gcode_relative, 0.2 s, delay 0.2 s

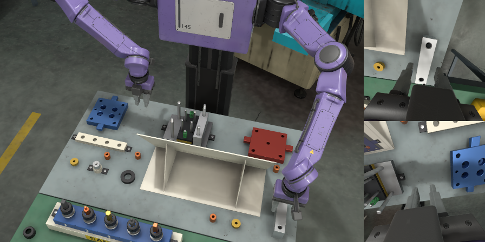R 318 -180 951, 0 0 -100, 2 -100 0, 24. L 598 379 906, 0 0 -100, 0 100 0, 48. Base. Camera 1202 211 1975, -62 -17 -77, -26 97 0

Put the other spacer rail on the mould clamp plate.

T2 G91 G1 X-0.2 Y0.8 Z-11.2
